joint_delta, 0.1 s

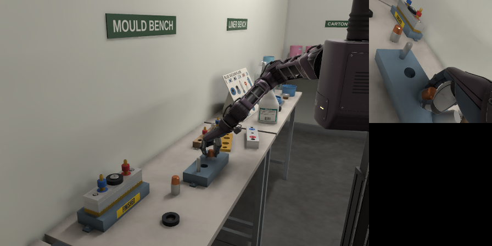R joints 54 70 -94 115 18 -43 74, 430 -256 59, 3 0 -100, 100 10 3, 21, tips 12 20 104, 20 54 106, 5 55 105, -9 35 47, -18 35 43. Torso joints 757. Base. Camera 365 852 559, 14 -94 -32, -99 -15 0

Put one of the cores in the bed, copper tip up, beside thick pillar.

R485491499481486512509485t502521494i498489497m501490496r500500500l500500500 B500500500
